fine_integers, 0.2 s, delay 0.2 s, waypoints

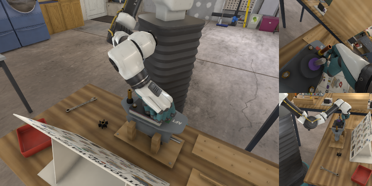R 508 -400 193, 0 0 -100, 78 63 0, 3, tips 18 35 106, 18 63 108, 6 43 74, -10 40 66, -22 39 59. Base. Camera 797 -609 562, -71 35 -61, 44 90 1
50831,-39981,19262,-13571,-28312,8,258,1760,3526,10638,1812,6253,10784,646,4316,7416,-1003,3988,6567,-2171,3881,5940,0,0,0

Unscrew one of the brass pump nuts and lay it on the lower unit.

50947,-40069,19192,-13320,-28422,-4,153,1760,3526,10538,1812,5953,10684,646,4315,7316,-1006,3999,6581,-2149,3878,5955,4,3,0
